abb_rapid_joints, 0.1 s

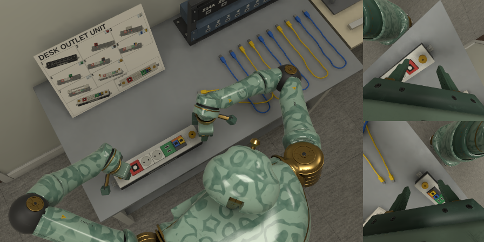R joints 80 35 -76 127 -146 127 164, 370 -114 146, 0 1 -100, -87 50 0, 71. L joints 134 39 -146 128 -102 58 -172, 390 223 116, 1 0 -100, 77 63 0, 71. Torso joints 287. Base. Camera 34 164 1430, 29 -16 -94, -50 -86 -1
T_ROB_R: MoveAbsJ [79.7,34.9,-75.6,127.5,-146.5,126.9,164.0], vmax, fine, tool0;
T_ROB_R: g_MoveTo 71.4;
T_ROB_L: MoveAbsJ [134.4,39.3,-146.1,128.1,-101.8,57.6,-172.0], vmax, fine, tool0;
T_ROB_L: g_MoveTo 71.3;
Set_torso [287.2];
Set_base [0.0,0.0,0.0];

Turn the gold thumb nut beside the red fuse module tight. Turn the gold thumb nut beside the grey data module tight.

T_ROB_R: MoveAbsJ [80.6,37.3,-75.6,128.1,-144.7,125.8,159.3], vmax, fine, tool0;
T_ROB_L: MoveAbsJ [134.1,44.7,-143.7,128.1,-103.4,63.4,-169.2], vmax, fine, tool0;
Set_torso [289.0];
Set_base [0.0,-0.1,0.0];
